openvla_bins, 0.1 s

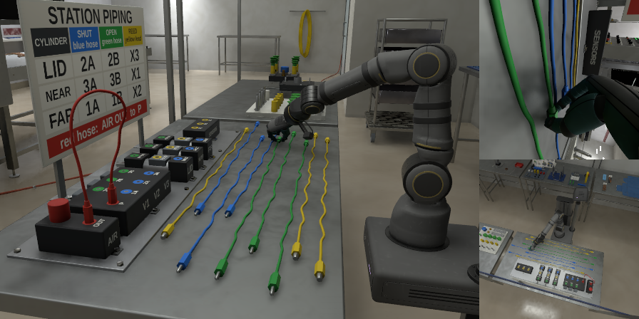R 125 -64 1319, 17 47 86, -98 -2 20, 3, tips 13 29 104, 13 52 106, 5 37 61. Base. Camera 357, 0 -95 -31

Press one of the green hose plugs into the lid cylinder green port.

128 128 128 128 128 128 0 128 128 128 128 128 128 128 128 127 128 128 128
